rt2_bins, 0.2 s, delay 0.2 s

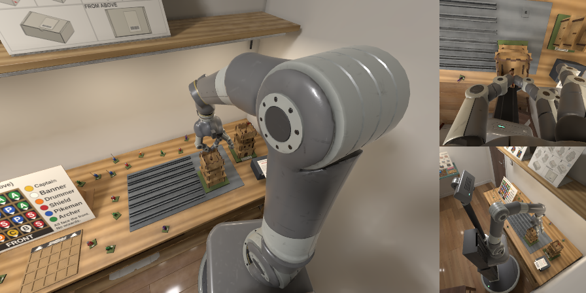R 471 155 1096, -2 -1 -100, 32 -95 1, 0, tips 0 -10 175, 30 95 176, 0 9 177, -30 95 176. Base. Camera 17 150 1646, 64 -5 -77, -8 -100 0

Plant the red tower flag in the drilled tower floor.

0 129 128 127 122 123 131 255 128 128 128 128 128 128 128 128 128 128 128 128 128 128 128
